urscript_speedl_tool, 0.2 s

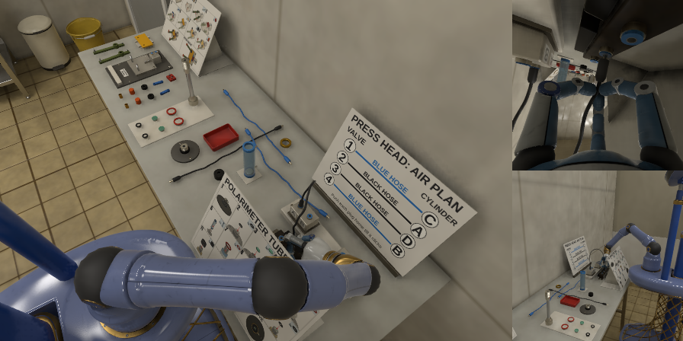R 96 886 392, -60 54 59, -78 -23 -58, 5, tips 0 -11 132, 10 6 132, -8 6 132. Base. Camera 982, 0 81 59, 100 0 0

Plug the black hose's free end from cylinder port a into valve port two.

speedl(in_tool([0.007, -0.004, 0.003, 0.00, 0.00, 0.00]), a=5)
rq_move(255)
set_thumb([0.000, 0.000, 0.000])
set_index([0.000, 0.000, 0.000])
set_middle([0.000, 0.000, 0.000])
set_base([0.000, 0.000, 0.00])
